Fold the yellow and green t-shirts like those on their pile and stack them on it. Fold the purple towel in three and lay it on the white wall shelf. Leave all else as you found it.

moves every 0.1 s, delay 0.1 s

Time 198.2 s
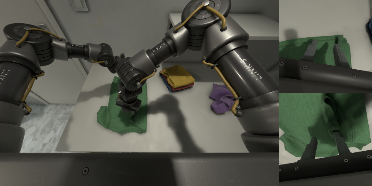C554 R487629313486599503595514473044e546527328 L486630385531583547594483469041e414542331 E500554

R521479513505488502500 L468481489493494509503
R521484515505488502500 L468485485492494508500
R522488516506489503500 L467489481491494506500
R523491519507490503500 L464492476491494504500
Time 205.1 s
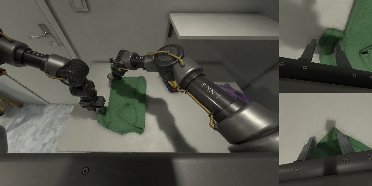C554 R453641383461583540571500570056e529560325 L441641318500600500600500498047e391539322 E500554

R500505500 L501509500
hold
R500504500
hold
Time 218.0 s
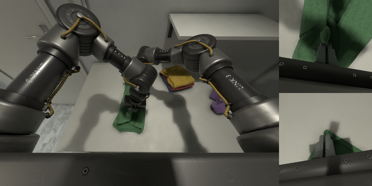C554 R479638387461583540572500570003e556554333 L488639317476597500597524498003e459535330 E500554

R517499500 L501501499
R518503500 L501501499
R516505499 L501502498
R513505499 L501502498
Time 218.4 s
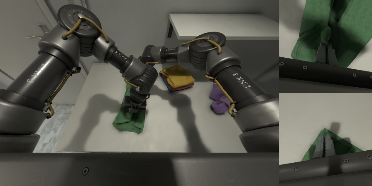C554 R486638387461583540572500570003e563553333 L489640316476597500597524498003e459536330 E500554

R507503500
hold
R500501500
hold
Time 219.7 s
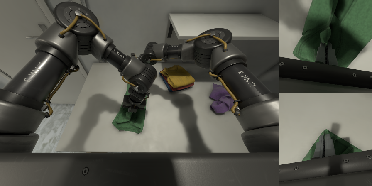C554 R485632387461583540572500570003e562548333 L487637316476597501597524499003e457533330 E500554

R479483500 L492490499
R476486500 L490490499
R473493500 L489492499
R473501500 L488493500
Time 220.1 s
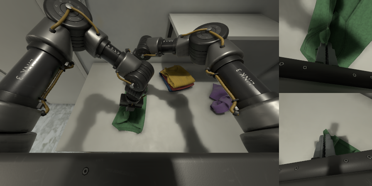C554 R476626387461583540571500570003e553546332 L484633316476597501597524498003e453530330 E500554

R474509500 L488493500
R475513500501500500500 L488494500
R479516500 L488495500
R484516500 L488496500
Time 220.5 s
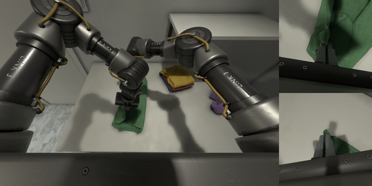C554 R465629387461583540571500570003e542551330 L479631316476597501597524499003e448527330 E500554

R489516501 L489497500e492494499
R492514500 L491499500
R495508500 L495499499
R498503500
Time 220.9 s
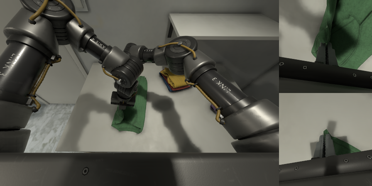C554 R461635387461583540571500570003e537556328 L474630316476597500597524498003e445526330 E500554

hold
hold
L500500500
R502498501500500502500 L501500500
R506494501500500504500 L503500500
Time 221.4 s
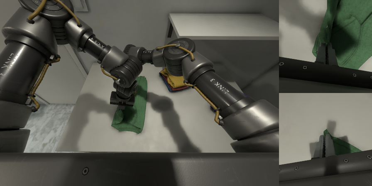C554 R460636387461583540571500570003e537556329 L474630316476597500597524498003e445526330 E500554

R510491502500500507500 L506500500
R513489502500500509500e532494508 L508500501
R516491502500500510500e536499508 L509501501
R519493502500500511500e541504507 L509502501
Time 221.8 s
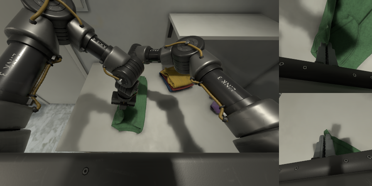C554 R465632388453578541571507570003e550554332 L477630316476597500597524498003e447526330 E500554

R521497501500500512500e544508505 L510504501
R522498501500500512500e543511503 L512505501
R522502501500499510500 L513507500
R520507501500499509500 L512509500
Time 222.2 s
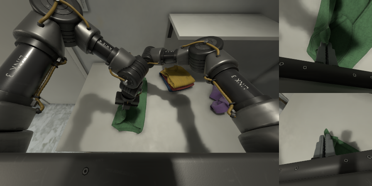C554 R473631388442570541570518570003e567558333 L481631317476597500597524498003e452528330 E500554

R517510501500500508500 L510511500
R514513500500500506500 L509513501
R512513500500500505500 L508514501
R509513500500500504500 L507512500
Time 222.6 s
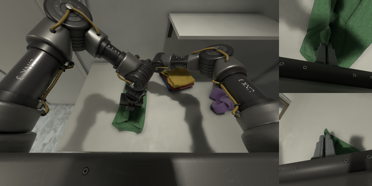C554 R481636389434564541567525570003e575565332 L486637317476597500597524498003e456533330 E500554

R506509500 L505509500
hold
hold
R500500500
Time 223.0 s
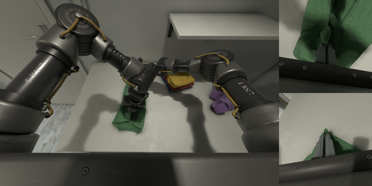C554 R482638389433562541567526570003e577567331 L487639317476597500597524498003e457535330 E500554

hold
R501500500500500500510 L500500500500500500510
R501500500500500497505 L501500500500500498505
R502500501500500494513 L502500500500500496509
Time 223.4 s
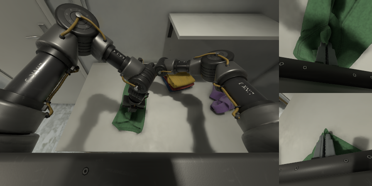C554 R482638389433562541567526570003e577567331 L487639317476597501597524498013e457535330 E500554

R503500502500500492500 L503500500500500495500
R505501503500500490523 L504500500500500494512
R506501504501500489500 L505500500500500493500
R507501503501500489515 L506500500500500493506
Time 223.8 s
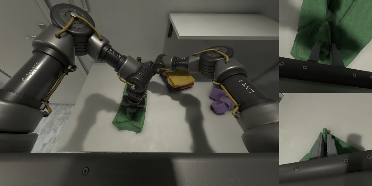C554 R484638390441570541569517570023e573561332 L489639317484599500599516498028e452535331 E500554

R508501502501501491500 L506500499500500493500
R509500503501501494500 L508500500500500493500
R512502502501500497500 L510500500500500494500
R517501502502500499504 L513501500500500495504
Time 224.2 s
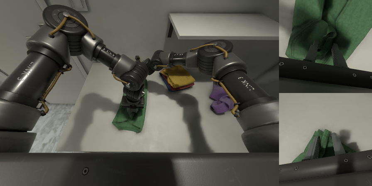C554 R488639391450575543571508570031e572558333 L492639317494600500600506498034e448536332 E500554

R521502501502500501500 L516501500500500496500
R523501500502500502500 L517501499500500496500
R520498497 L512498499500500497500
R515493493501500501504 L507493499
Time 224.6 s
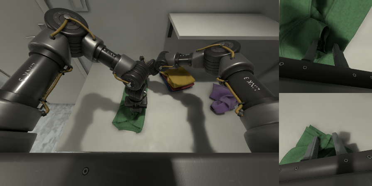C554 R496639391449574544571507570035e580559332 L498640317499600500600501498038e449538332 E500554

R510484486e518484498 L502483499e499484498
R507477479 L500476498500500500503e499477496
R505478477 L500479497500499500500
R506486477499501500500 L499487497
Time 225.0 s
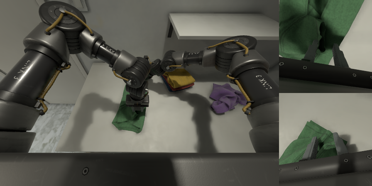C554 R500633385448573545571507570039e588552330 L499633316500600500600500499040e449531331 E500554

R508491479498503501500 L496493498499498500500
R509493480497505501503 L494495498499496500500
R509493480497507501500 L492495498500494500500
R509493479496509501500 L491495497500493500500
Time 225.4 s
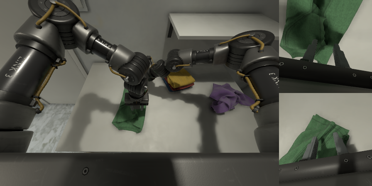C554 R503629376450573546575510566039e593549329 L497630315500600500600500503041e446529330 E500554

R510494479495511501500 L489495497500492500500
R511495480494512502500 L487496498499491500503
R511496480493514502500 L485496499499490500500
R511496480493515502500 L484496498499489500500
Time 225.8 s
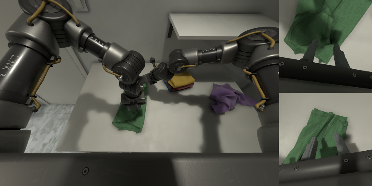C554 R508626367456576548584516552042e596546328 L492628315500600499599500515043e441528331 E500554

R510495480492516502500e494486501 L484497498500488500500
R511496479492517502500 L483497498500487501500
R511496480492517502500 L483498498499487501500
R511498480491518503500 L483498498499487500500
